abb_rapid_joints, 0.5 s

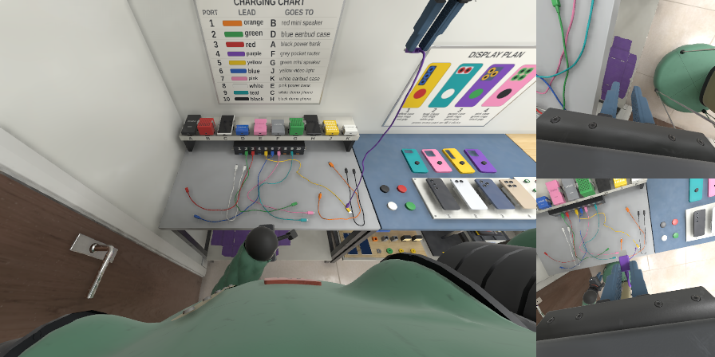R joints 115 75 -78 134 110 -108 71, 487 -364 1412, 17 -3 -98, -16 -99 1, 15. L joints -13 11 -49 137 -8 -101 -51, 336 -61 845, 28 -18 -94, -95 10 -30, 21. Torso joints 801. Base. Head -9 54. Camera 128 -17 1550, 57 -9 -81, -16 -99 0
T_ROB_R: MoveAbsJ [114.9,75.4,-78.2,134.2,110.5,-107.6,70.9], vmax, fine, tool0;
T_ROB_R: g_MoveTo 14.9;
T_ROB_L: MoveAbsJ [-12.8,10.7,-48.8,136.9,-8.1,-101.3,-51.1], vmax, fine, tool0;
T_ROB_L: g_MoveTo 21.0;
Set_torso [800.8];
Set_base [0.0,0.0,0.0];
Set_head [-9.4,54.3];

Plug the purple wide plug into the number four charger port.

T_ROB_R: g_MoveTo 0.4;
